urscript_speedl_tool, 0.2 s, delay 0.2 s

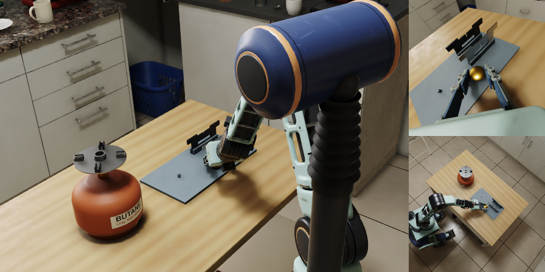R -2 855 1302, -17 65 74, 97 0 22, 40. Base. Camera 894, -2 51 86, 100 4 0

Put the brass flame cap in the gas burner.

speedl(in_tool([0.064, -0.070, -0.104, 0.12, 0.00, -0.10]), a=5)
rq_move(198)
set_base([0.000, 0.000, 0.00])
